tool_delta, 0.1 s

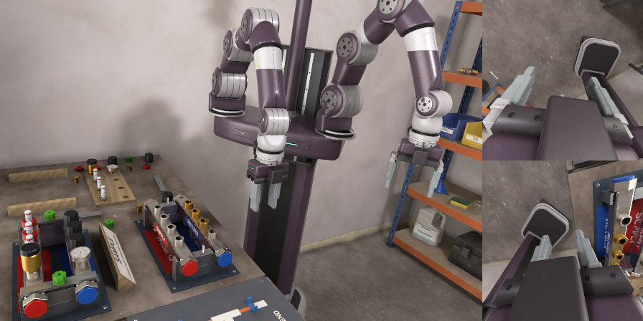R 104 450 857, 1 100 0, -88 1 -47, 44. L 482 373 880, 0 100 0, -94 0 35, 94. Base. Camera 600, 4 36 93, 100 -10 0

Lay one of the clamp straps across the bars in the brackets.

R464549506499500520499 L500500500500500500500 B500500500
